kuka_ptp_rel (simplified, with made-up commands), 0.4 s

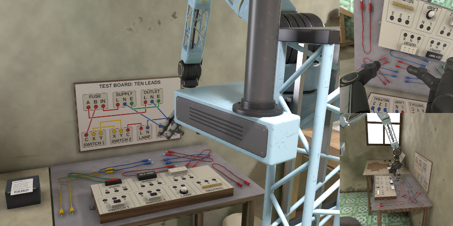R joints 15 53 0 105 1 22 -106, 672 -165 1036, 0 0 -100, 0 100 0, 68, tips 0 -55 176, 30 124 157, 0 36 165, -30 124 157. Torso joints 824. Camera -469 645 1519, 82 -51 -27, -53 -85 0

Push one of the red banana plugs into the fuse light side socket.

PTP_REL {A1 -4.27, A2 2.24, A3 -0.67, A4 -4.69, A5 1.28, A6 2.46, A7 2.77}
GRIP(40.4)
SET_thumb({thumb_x 0.0, thumb_y 13.1, thumb_z -15.6})
SET_middle({middle_x 0.0, middle_y -8.4, middle_z -0.1})
